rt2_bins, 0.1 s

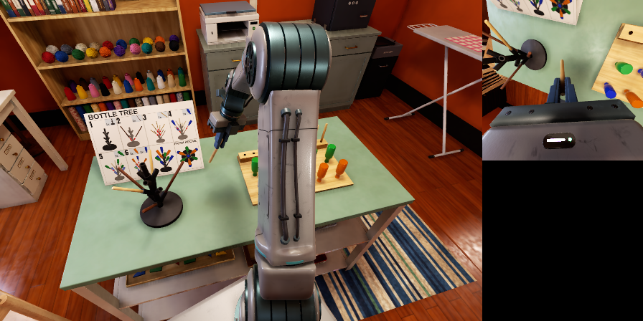R 542 -105 259, 11 31 -95, 8 -95 -30, 9. Base. Head -28 46. Camera -22 112 789, 62 -33 -71, -47 -88 0

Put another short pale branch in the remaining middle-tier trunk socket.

0 121 145 128 134 124 119 254 128 128 128 128 128
